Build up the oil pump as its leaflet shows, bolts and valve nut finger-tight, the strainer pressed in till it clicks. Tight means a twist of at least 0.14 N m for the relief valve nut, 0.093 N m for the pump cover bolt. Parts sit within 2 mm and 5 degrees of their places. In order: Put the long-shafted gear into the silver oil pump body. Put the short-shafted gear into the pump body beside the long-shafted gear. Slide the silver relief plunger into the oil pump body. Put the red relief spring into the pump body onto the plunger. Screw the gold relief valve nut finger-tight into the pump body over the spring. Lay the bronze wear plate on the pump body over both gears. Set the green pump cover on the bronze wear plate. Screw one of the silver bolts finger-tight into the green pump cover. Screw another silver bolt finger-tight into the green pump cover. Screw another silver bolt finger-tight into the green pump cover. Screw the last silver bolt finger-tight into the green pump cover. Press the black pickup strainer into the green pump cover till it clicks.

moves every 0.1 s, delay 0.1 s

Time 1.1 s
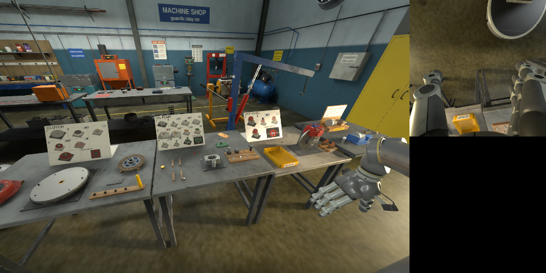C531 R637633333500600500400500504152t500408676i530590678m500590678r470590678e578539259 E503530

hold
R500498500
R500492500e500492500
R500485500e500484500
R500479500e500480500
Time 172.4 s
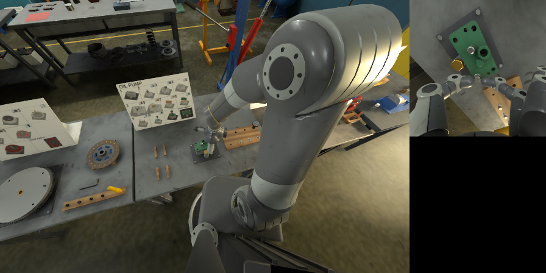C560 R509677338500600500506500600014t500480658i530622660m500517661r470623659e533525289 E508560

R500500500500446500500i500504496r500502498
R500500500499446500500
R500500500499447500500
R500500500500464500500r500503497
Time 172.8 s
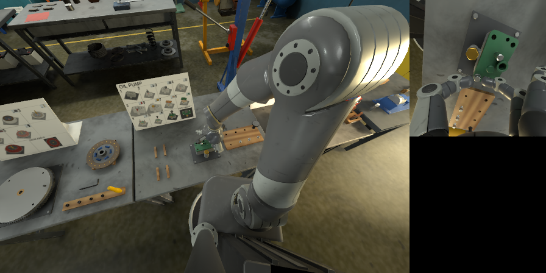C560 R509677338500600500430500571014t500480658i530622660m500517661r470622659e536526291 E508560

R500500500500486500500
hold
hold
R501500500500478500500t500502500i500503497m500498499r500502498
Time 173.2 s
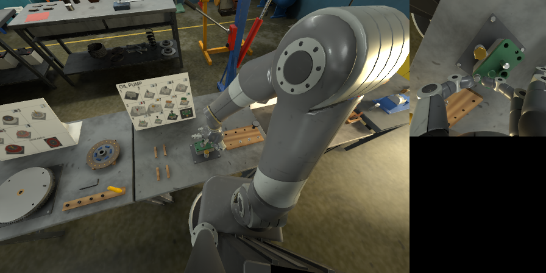C560 R509677338500600500421500562014t500480658i530622660m500517661r470622659e537526291 E508560

R500500500500458500500t500505500m500494499
R500500500500470500500
Rt500505500m500495500r500503497
Rt500499500m500499500
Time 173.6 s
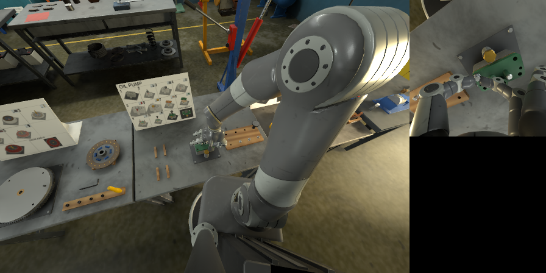C560 R509677338500600500403500525006t500484659i530621660m500513660r470621660e539526292 E508560

R500500500500504500500t500501498i500503497m500496498r500502498
R500500500500524500500t500504497i500499501m500493496r500499501
R500500500500544500500t500505496i500495504m500491494r500495504
R500500500500552500500i500493506r500492506
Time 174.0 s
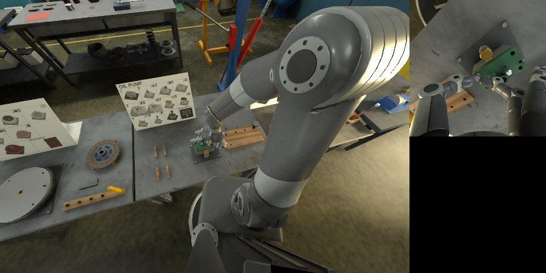C560 R509677338500600500418500557006t500483658i530619662m500513660r470619662e537526291 E508560

R500500500500554500500t500507497i500492506m500490495r500492506
R500500500500554500500i500493505r500492506
R500500500500554500500i500495503r500492505
R500500500501553500500i500498501r500494504
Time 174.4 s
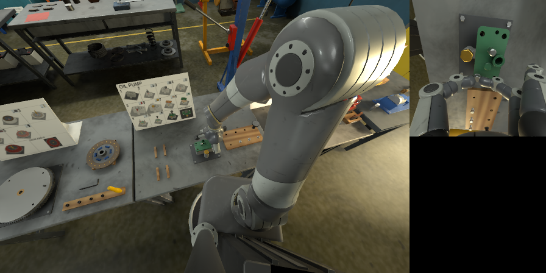C560 R509677338500600499488501599006t500484658i530607671m500512660r470609669e533526290 E508560

R500500500501553500500r500498501
R500500500500554500500r500496502
R500500500500554500500
R500500500500553500500
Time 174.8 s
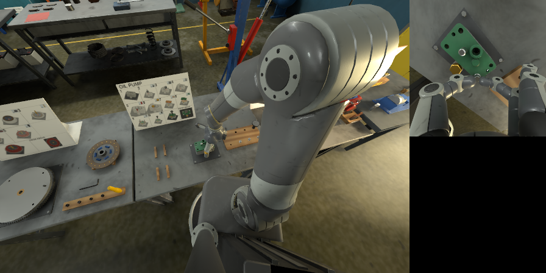C560 R510677338500600500566500575005t500484658i530603673m500512660r470604672e530525288 E508560

R500500500500553500500r500496502
R500500500500553500500
R499500500500553500500r500496502
R499500500500554499500
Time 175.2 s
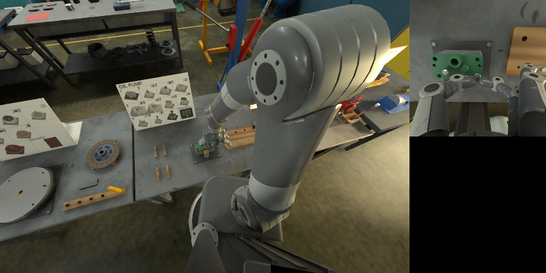C560 R510677338499600500600501502005t500484658i530603673m500513660r470600674e527525287 E508560

R499500500500554499500r500497501
R499500500500553500500
R499500500500553500500t500505496r500497501
R499501500500553500500
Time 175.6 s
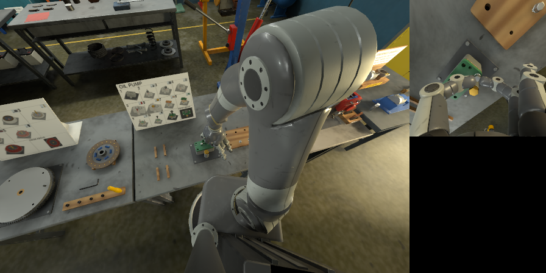C560 R509677338500600500568500427005t500484658i530603673m500513661r470597675e522526285 E508560

R499501500500550500500
R499500500500530500500
R499500500500509500500
R499500501500501500500
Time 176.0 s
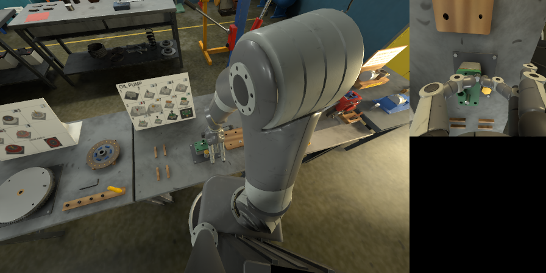C560 R509677338500600500527500404005t500484658i530603673m500513661r470596676e520526284 E508560

hold
Rt500504498i500504498m500492496r500499500
Rt500501499i500501499m500497498
R500500500500495500500t500499500i500501500m500501500r500501500
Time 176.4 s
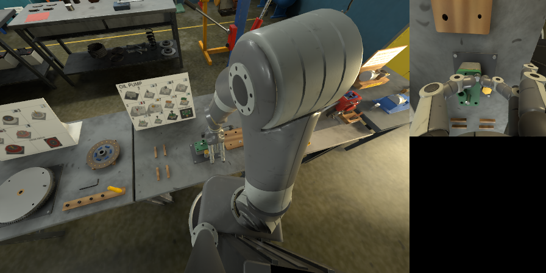C560 R509677338500600500526500403006t500484658i530604673m500513661r470595676e520526284 E508560

R500500500500475500500t500497500i500499501m500502500r500501500
R500500500500455500500t500496500m500504500
R501500501500447500500t500496500m500504500
R500500500500446500500i500506496r500509495
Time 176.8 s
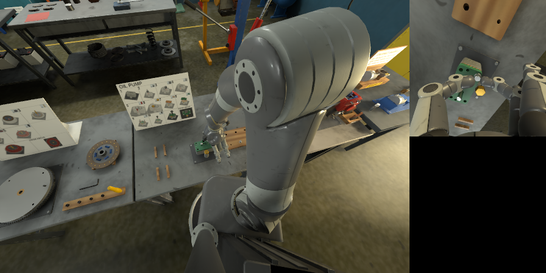C560 R509677338500600500575500433012t500481658i530604673m500516661r470596676e523526285 E508560

R500500500500446500500t500499500i500512492r500517490
R500500500500446500500i500514490r500519488
R500500501500447500500i500514489r500516489
R500500500500447500500i500508493m500500499r500512491
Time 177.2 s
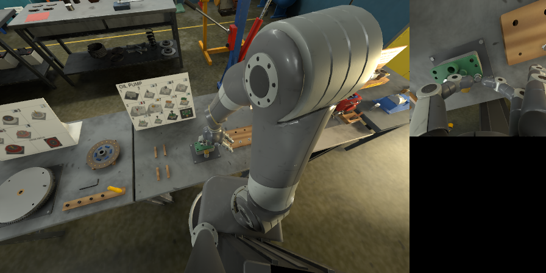C560 R509678338500600500598500521014t500480658i530619662m500518661r470616663e526526287 E508560

R500500500500446500500i500507494r500508494
R501500500500446500500i500505496r500506495
R500500500500447500500r500504497
R500500500499447500500
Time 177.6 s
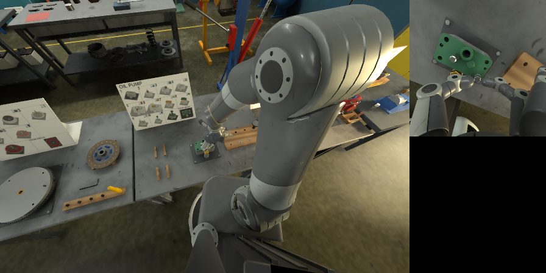C560 R509678338500600501558499581014t500480658i530625657m500517660r470623658e530525288 E508560

R500500500499447500500
R500500501500447501500
R500500500500446500500i500501499
R500500499500446500500e511501505
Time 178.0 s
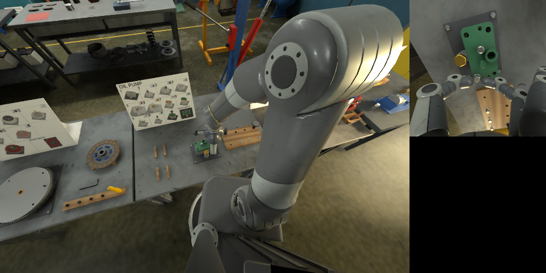C560 R509678338500600500478500598014t500480658i530624658m500517660r470625657e533526290 E508560

R499500500500447500500
R500500500500451500500
R500500500499470500500i500502498
R500500500499490500500
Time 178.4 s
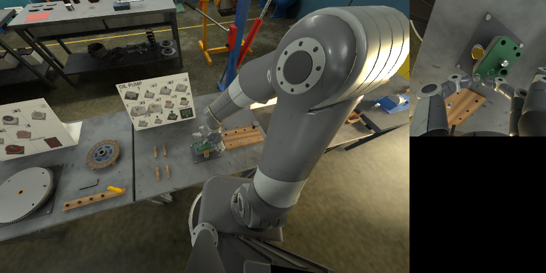C560 R509678338500600500422500562014t500480658i530623658m500517660r470625657e537526292 E508560

R500500500500499500500
hold
R500500500500497500500t500504500i500502498m500496500
R500500500500478500500t500505500m500495500
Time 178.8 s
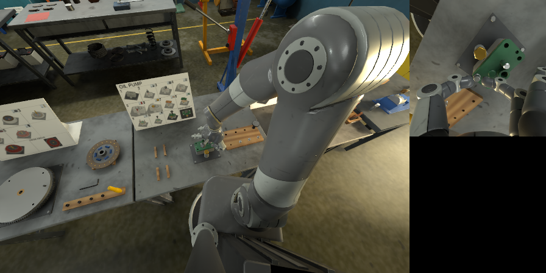C560 R509678338500600500420500560013t500480658i530623659m500517660r470625657e537526292 E508560

R500500500500461500500t500505500
R500499499500471500500t500500499m500495500
R500499500t500499499m500495500
Rt500500499m500499500
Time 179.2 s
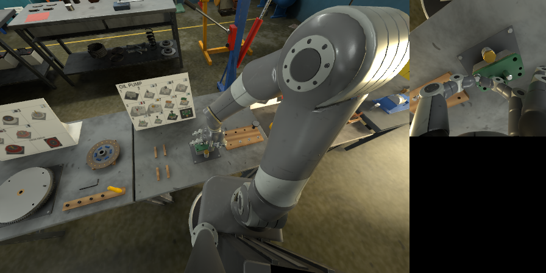C560 R509677338500600500403500525006t500483658i530622659m500512660r470625657e539526292 E508560

R500500500500505500500t500502499i500502498m500497498r500498501
R501501500500524500500t500505498i500498502m500494496r500494505
R501500500500544500500t500506497i500494505m500491494r500493506
R500500500500552500500i500491507r500492506
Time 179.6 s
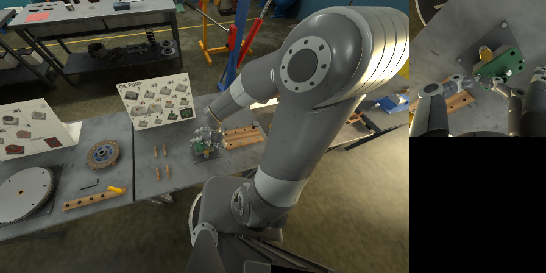C560 R509678338500600500418500557006t500483658i530619662m500512660r470620661e537526291 E508560

R500500500500554500500t500507497i500491507m500490495r500492506
R500500500500554500500i500494504r500492506
R500500500500554500500i500497502r500492505
R500500500500553500500m500490494r500492505
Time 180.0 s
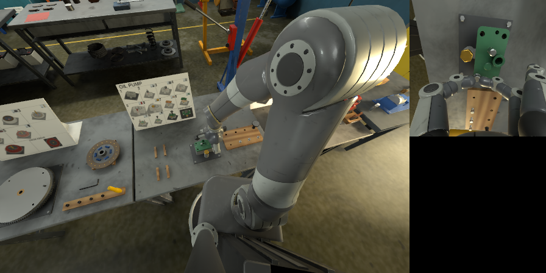C560 R509678338500600500488500599005t500484658i530609669m500512661r470611668e534526290 E508560

R500500500500553500500i500496502r500492505
R500501500500554500500r500492505
R500500500500553500500i500496502r500492505
R500500500500553499500i500495503r500493503
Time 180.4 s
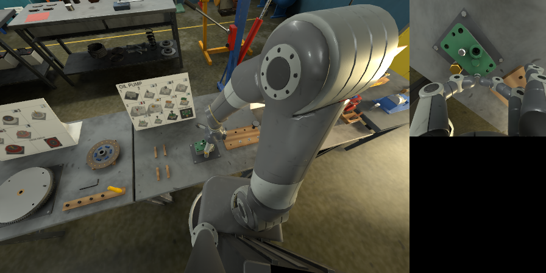C560 R510678338499600500566501576005t500484658i530605672m500513661r470601674e530526289 E508560

R500501500500554499500i500494503r500496502
R499500500501553500500
R499500500501553500500r500497501
R499501500500554500500i500497501
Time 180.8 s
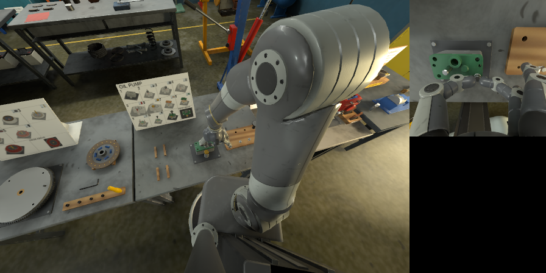C560 R509678338500600500600500502005t500484658i530599675m500513661r470597676e526525287 E508560

R499501500500553500500i500496501
R500500500500553500500
R499500500500554500500
R499501500500553500500
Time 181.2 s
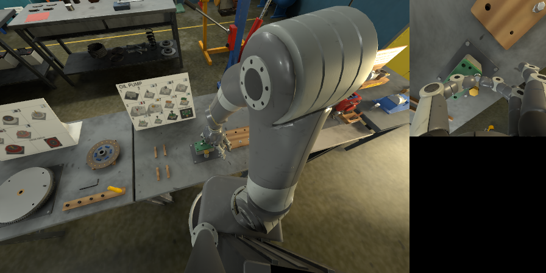C560 R509678338500600500568500427005t500484658i530595676m500513661r470594676e523526285 E508560

R499501500500549500500
R499500500499530500500
R499500500499510500500
hold
